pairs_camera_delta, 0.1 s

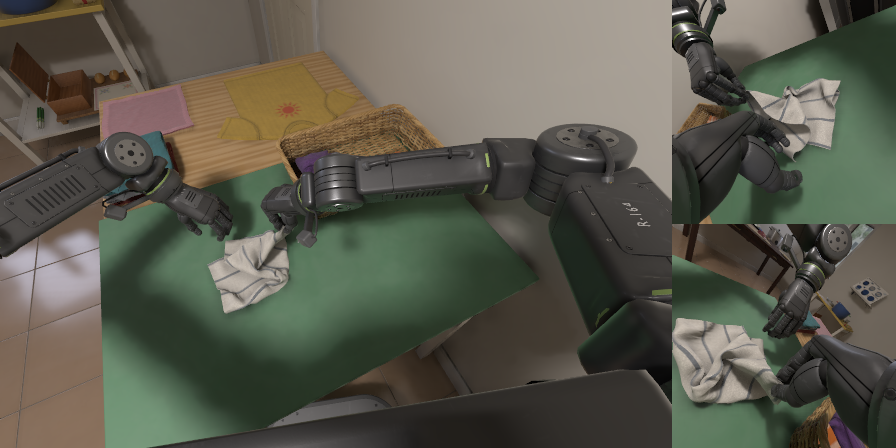R -106 6 584, -10 53 84, -89 -42 16, 0, tips 12 29 104, 16 39 104, 4 41 106, -11 38 102, -23 39 92. L -258 19 615, -7 56 83, -98 -18 3, 34, tips 13 -16 104, 18 -62 105, 3 -62 105, -11 -63 102, -23 -64 91. Base. Head -8 55. Camera 1373, 0 -57 -82

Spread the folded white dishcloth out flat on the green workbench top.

R: position x=+0 y=+0 z=+0 grip=+1 thumb thumb_x=+2 thumb_y=+13 thumb_z=-4 index index_x=+0 index_y=-7 index_z=-3 middle middle_x=+0 middle_y=-5 middle_z=-2 ring ring_x=+0 ring_y=+0 ring_z=+0 little little_x=+0 little_y=+0 little_z=+0 | L: position x=+0 y=+0 z=+0 rotation rx=+0.0 ry=-0.1 rz=-0.2 grip=-1 thumb thumb_x=+0 thumb_y=+0 thumb_z=+0 middle middle_x=+0 middle_y=+0 middle_z=+0 little little_x=+0 little_y=+0 little_z=+0 | base forward=+0 left=+0 turn_left=+0.0
